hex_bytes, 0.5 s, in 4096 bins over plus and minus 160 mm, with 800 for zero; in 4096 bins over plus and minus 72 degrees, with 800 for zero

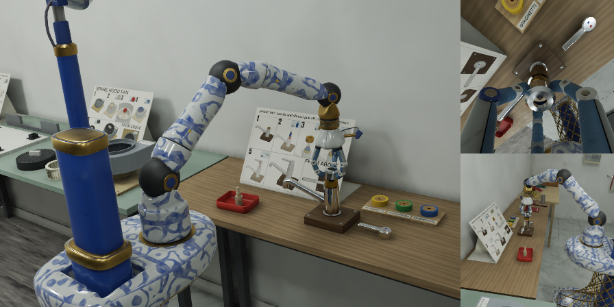R 259 707 1660, 1 100 0, -42 1 -91, 40, tips 0 -24 145, 26 16 146, -25 15 145. Camera 1659, -3 35 94, 100 9 0

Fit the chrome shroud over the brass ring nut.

8017FD837800800800D29800800800800800800800800800
